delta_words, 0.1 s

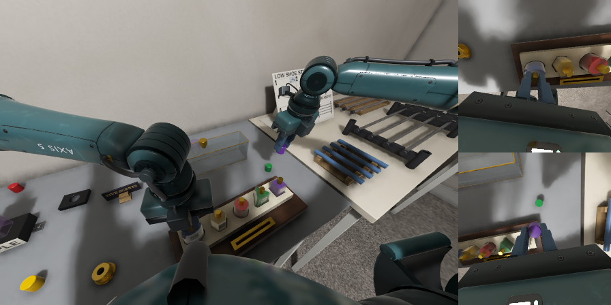R 164 292 369, -9 99 15, 86 0 51, 25. L -86 338 148, 0 100 0, 98 0 19, 14. Base. Camera 460, 0 66 75, 100 0 0

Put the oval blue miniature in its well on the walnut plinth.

R right 0 close 24 L right 1 down 8 tipaway 0 close 14 B500500500
